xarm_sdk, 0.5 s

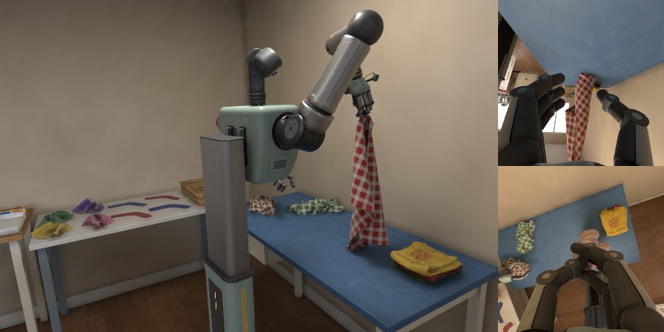R 479 -136 1477, 35 0 -94, -27 -96 -10, 0, tips 0 2 140, 23 -6 141, 0 16 150, -23 -5 141. L 469 362 1061, -1 -75 -67, 100 0 0, 50, tips 0 34 145, 23 -33 147, 0 -33 147, -23 -33 147. Base. Camera -630 -1044 1559, 51 84 -21, 85 -53 -5
right.set_servo_cartesian([478.7, -136.4, 1477.0, -174.0, -19.7, -18.0])
right.set_gripper_position(0)
right.move_thumb(0.0, 1.9, 140.3)
right.move_index(23.0, -5.5, 140.9)
right.move_middle(0.0, 16.0, 149.5)
right.move_ring(-23.0, -5.1, 141.5)
left.set_servo_cartesian([469.0, 362.1, 1061.1, -179.7, 48.2, 90.0])
left.set_gripper_position(335)
left.move_thumb(0.0, 34.4, 144.9)
left.move_index(23.0, -32.9, 146.7)
left.move_middle(0.0, -33.0, 146.6)
left.move_ring(-23.0, -32.9, 146.7)
base.move(0.0, 0.0, 0.0)

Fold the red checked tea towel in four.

right.set_servo_cartesian([477.4, -102.1, 1434.1, -175.5, -17.9, -15.3])
right.move_thumb(0.0, 13.7, 132.6)
right.move_index(23.0, -5.8, 140.7)
right.move_middle(0.0, -7.5, 140.1)
right.move_ring(-23.0, -4.9, 140.8)
left.set_servo_cartesian([468.5, 362.3, 1061.4, -179.8, 48.2, 89.9])
left.set_gripper_position(339)
left.move_thumb(0.0, 34.5, 144.8)
left.move_index(23.0, -32.3, 146.7)
left.move_middle(0.0, -32.5, 146.5)
left.move_ring(-23.0, -32.5, 146.6)
base.move(0.0, 0.1, 0.0)
